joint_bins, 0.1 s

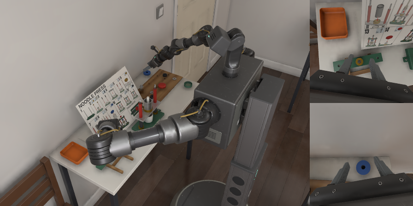R joints 81 42 -121 60 -10 0 -74, 760 -428 65, 70 14 -70, 20 -98 0, 72. L joints 92 55 -120 118 -39 -28 -59, 520 311 86, 45 -17 -88, -35 -94 0, 48. Torso joints 745. Base. Camera -260 1092 1322, 40 -64 -66, -85 -53 -1

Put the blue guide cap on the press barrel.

126 127 128 127 129 128 128 167 128 128 128 128 128 128 128 111 128 128 128 128
